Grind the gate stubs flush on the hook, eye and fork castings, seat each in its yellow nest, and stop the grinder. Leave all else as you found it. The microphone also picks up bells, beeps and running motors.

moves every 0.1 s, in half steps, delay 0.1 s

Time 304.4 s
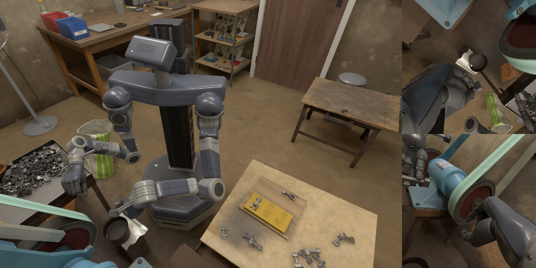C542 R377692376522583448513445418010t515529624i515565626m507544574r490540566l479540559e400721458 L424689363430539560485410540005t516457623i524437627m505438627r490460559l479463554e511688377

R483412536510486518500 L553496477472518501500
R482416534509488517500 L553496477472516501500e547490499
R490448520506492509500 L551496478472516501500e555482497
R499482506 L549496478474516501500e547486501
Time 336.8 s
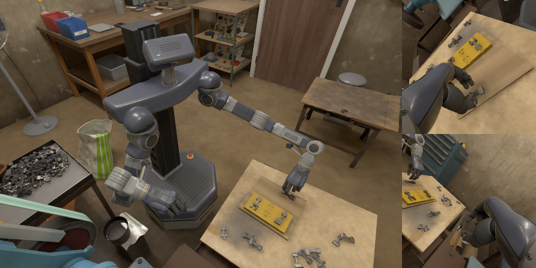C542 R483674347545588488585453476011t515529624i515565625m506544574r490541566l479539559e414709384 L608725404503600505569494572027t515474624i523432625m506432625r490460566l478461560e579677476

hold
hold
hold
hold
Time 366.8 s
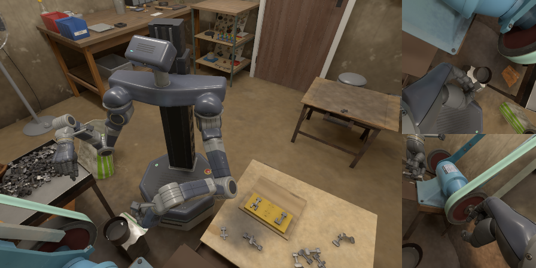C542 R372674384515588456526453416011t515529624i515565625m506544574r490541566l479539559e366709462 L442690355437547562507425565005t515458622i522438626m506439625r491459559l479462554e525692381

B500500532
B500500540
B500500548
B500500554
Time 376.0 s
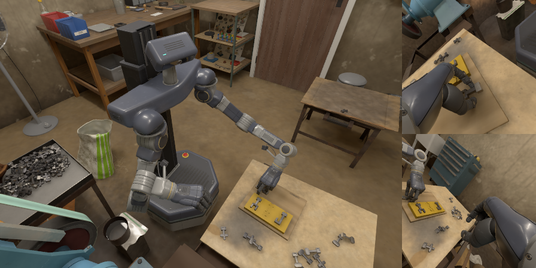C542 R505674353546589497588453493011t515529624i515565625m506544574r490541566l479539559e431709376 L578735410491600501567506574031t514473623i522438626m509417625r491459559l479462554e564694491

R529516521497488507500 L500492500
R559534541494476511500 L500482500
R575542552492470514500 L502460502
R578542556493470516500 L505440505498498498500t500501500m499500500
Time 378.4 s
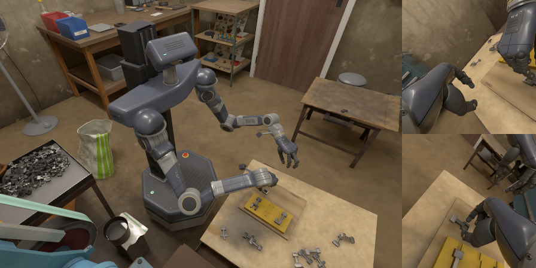C542 R576726406500600500563500578011t515529624i515565625m506544574r490541566l479539559e490691366 L608709427518593467460538583036t513478624i522438626m505416625r491459559l479462554e543711512

L516490509494478499500
L505496505498492498500
hold
hold
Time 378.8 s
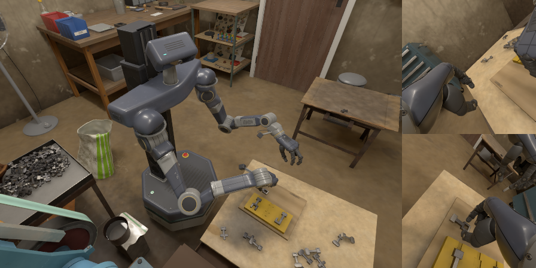C542 R576726406500600500563500577011t515529624i515565625m506544574r490541566l479539559e489691366 L613707429525591466447542573036t513478624i522438626m505416625r491459559l479462554e540713511

hold
hold
L498498498
hold
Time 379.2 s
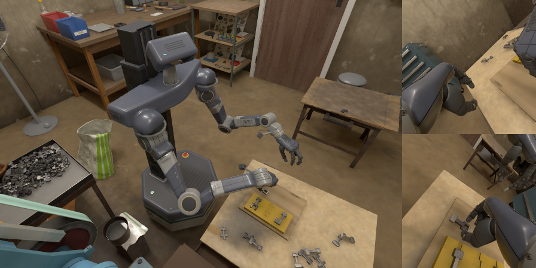C542 R576726406500600500563500577011t515529624i515565625m506544574r490541566l479539559e489691366 L612707429525591466447542573036t513478624i522438626m505416625r491459559l479462554e540713512

hold
hold
R505512513500510500500
R507524527500518500500
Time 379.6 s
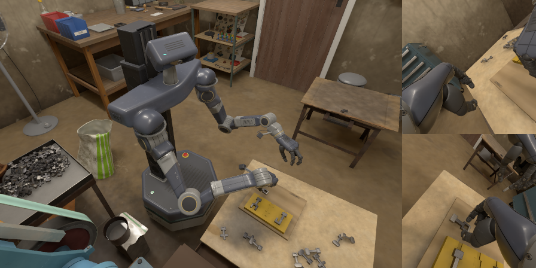C542 R577726406500600500564500577011t515529624i515565625m506544574r490541566l479539559e489691366 L612707429525591466447542573036t513478624i522438626m505416625r491459559l479462554e540713511

R504526522
R501522506500504498500
R500520500
R498516500
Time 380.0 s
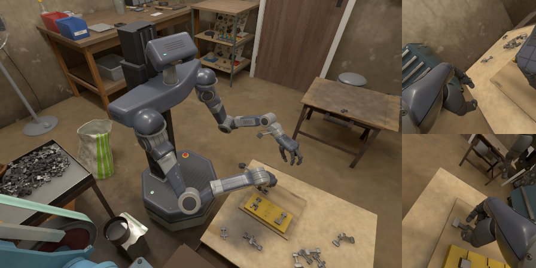C542 R578732409500600500570500572011t515529624i515565625m506544574r490541566l479539559e489694368 L612707429525591466447542573036t513478624i522438626m505416625r491459559l479462554e540713511

R498512500
R500510498
R500506500
hold
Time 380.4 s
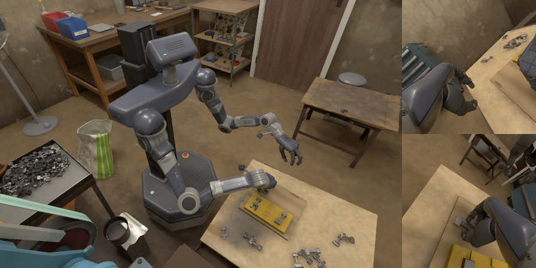C542 R578734409500600500569500572011t515529624i515565625m506544574r490541566l479539559e488695369 L612707429525591466447542573036t513478624i522438626m505416625r491459559l479462554e540713511

hold
hold
Rt500504500i500495500
hold
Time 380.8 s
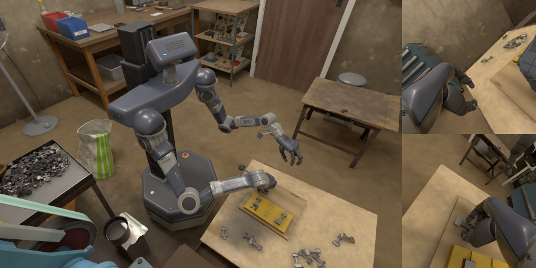C542 R578735409500600500569500572011t515529624i515565625m506544574r490541566l479539559e488695369 L612707429525591466447542573036t513478624i522438626m505416625r491459559l479462554e540713511

Ri500495500
Rt500503500i500495500
Rt500503500i500495500
Rt500503501i500499500
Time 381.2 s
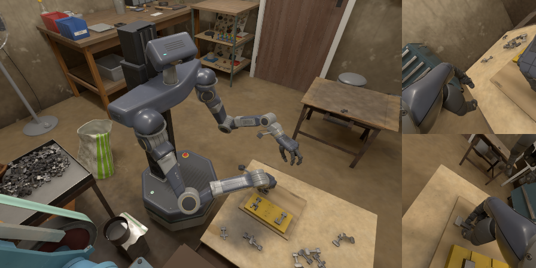C542 R578735409500600500569500572003t515533624i516559626m506544574r490541566l479539559e488695369 L612707429525591466447542573036t513478624i522438626m505416625r491459559l479462554e540713511

Rt500503500
Rt500505500
Rt500502499i500496499
Rt501508498i502489497m500500499r500500499l500500499
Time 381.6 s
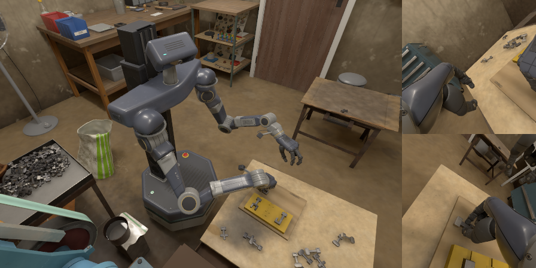C542 R578735409500600500569500572000t515536625i516559626m506544574r490541566l479539559e488695369 L612707429525591466447542573036t513478624i522438626m505416625r491459559l479462554e540713511

Rt502514495i503483494m500500497r500500497l500500497
Rt502517494i503482493
Rt502518493m500500497r500500497l501500497
Ri503483493m500500497r500500497
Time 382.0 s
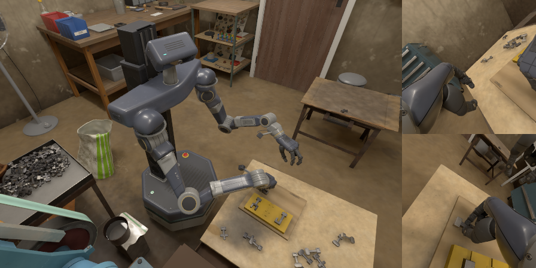C542 R578735409500600500569500572000t515537624i516556626m506544571r491540563l479539557e488695369 L612707429525591466447542573036t513478624i522438626m505416625r491459559l479462554e540713511

Rt502517494m500500497l501501498
Rm500500497r499500497l500500498
hold
Rm500500498l501498500
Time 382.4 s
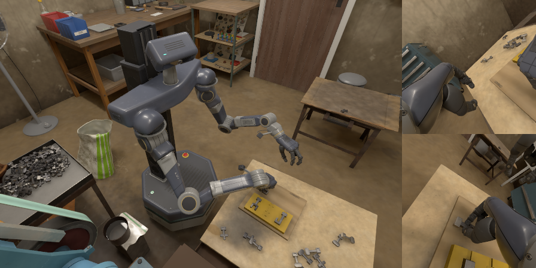C542 R578735409500600500569500572000t515537624i516556626m506544568r490540559l479540554e488695369 L612707429525591466447542573036t513478624i522438626m505416625r491459559l479462554e540713511

Rr500501499
hold
hold
hold
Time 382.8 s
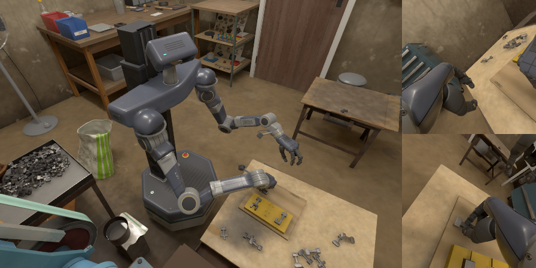C542 R578735409500600500569500572000t515537624i516556626m506544567r490541559l480538554e488695369 L612707429525591466447542573036t513478624i522438626m505416625r491459559l479462554e540713511

hold
hold
hold
hold
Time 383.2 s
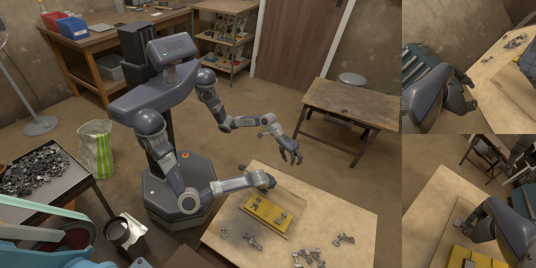C542 R578735409500600500569500572000t515537624i516556626m506544566r490541558l480538554e488695369 L612707429525591466447542573036t513478624i522438626m505416625r491459559l479462554e540713511

hold
hold
R498476498 Lt502499500i501496499m502501500r500501505l500499503
R497456496500502500500e508482486 Lt502496500i502494499m502510500r499501508l500499505
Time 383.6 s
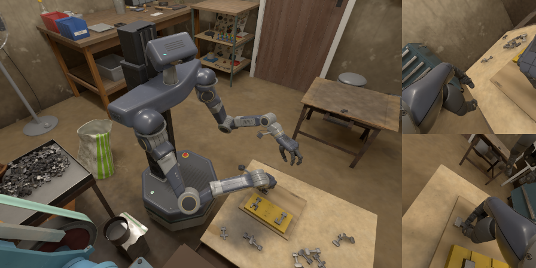C542 R578734409500600500569500572000t515537624i516556626m506544566r490541558l480538554e488695369 L612707429525591466447542573036t513478624i522438626m505416625r491459559l479462554e540713511

R500458490500512500500e501486485 Lm501512500
R501474484500522500500e492496489 Lm500512500
R500486480500530500500 Lt501498500i500501500m500499500r500499500l500499501
R499492476500534500500 Lt501490498i499505499m500500499r500499498l500499499
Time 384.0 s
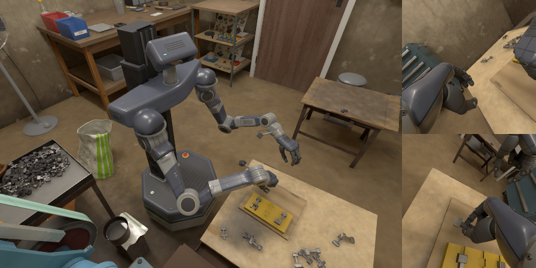C542 R578727406500600500577500563000t515537624i516556626m506544566r490541558l480538554e488693367 L612707429525591466447542573029t514474624i524433625m506429625r490460566l479461559e540713511

R499494476500536500500 Lt501500500i500501500m500502500r501500500l500499500
R499496476500538500500 Lt501494499i500503500m500508499r500500499l501500499
R501496473500538500500 Lt500505501i501497500m500502500r500500501l501500501
R501496473500536500500 Li500497500m500502500
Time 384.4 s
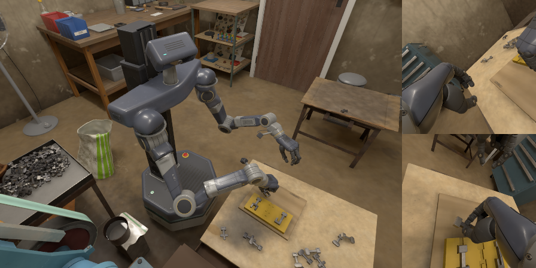C542 R578726401500600500592500539000t515537624i516556626m506544566r490541558l480538554e484696366 L612707429525591466447542573021t516469623i523436625m506432625r490460565l479461559e540713511

R501494473498536500500 Ll500500501
R499494474498536500500
R499496474500536500500e496502501
R501496473500536500500e498502500
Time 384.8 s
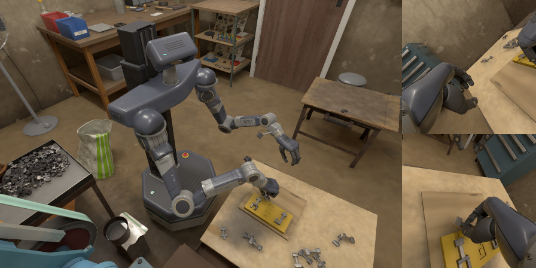C542 R578725395500600500599500513000t515537624i516556626m506544566r490541558l480538554e482697367 L612707429525591466447542573027t515474624i523433625m506432625r490459566l479461560e540713511

R501496473498536500500e503502504
R499496476498536500500e503504506
R499494476500536500500e505502505
R501494475500536500500
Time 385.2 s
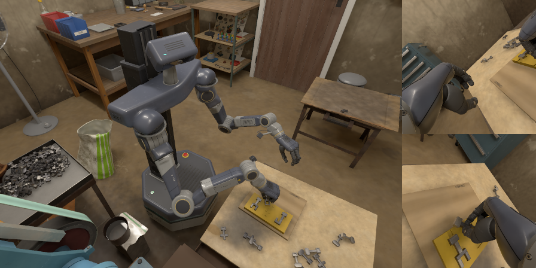C542 R579725389499600500599501485000t515537624i516556626m506544566r490541558l480538554e482698368 L612707429525591466447542573027t515474624i523433625m506432625r490459566l479461560e540713511

R501494473498538500500
R501496473498538500500
R501496473500536500500
R499496476500536500500
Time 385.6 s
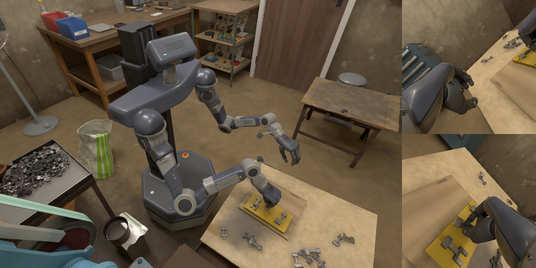C542 R579724383499600500591501458000t515537624i516556626m506544566r490541558l480538554e484698370 L612707429525591466447542573027t515474624i523433625m506432625r490459566l479461560e540713511

R499496476498536500500
R500502480498534500500
R499510486500522500500
R498516492500508500500
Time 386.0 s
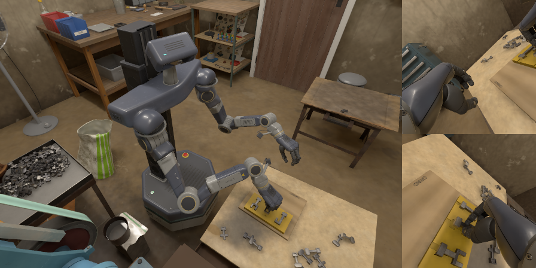C542 R579725379499600500577500437000t515537624i516556626m506544566r490541558l480538554e487698372 L612707429525591466447542573027t515474624i523433625m506432625r490459566l479461560e540713511

R499522496
R498522498e494502499
R498514500
hold
